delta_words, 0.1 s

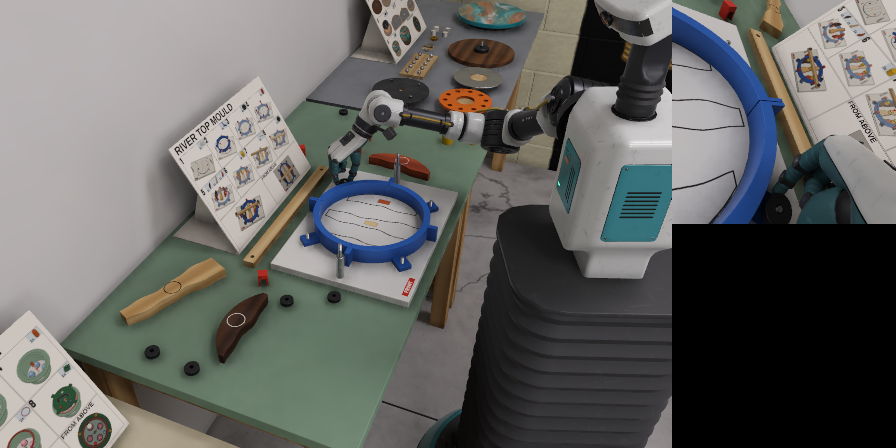R 16 920 1370, 0 100 0, -92 0 -38, 12, tips 8 28 125, 20 65 126, 6 45 70, -10 42 62, -21 41 56. Base. Camera 970, 0 61 79, 100 1 0

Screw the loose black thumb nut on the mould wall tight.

R right 0 tipaway 0 close 12t510514496i497487496m500500499r500500500l500500500 B500500500
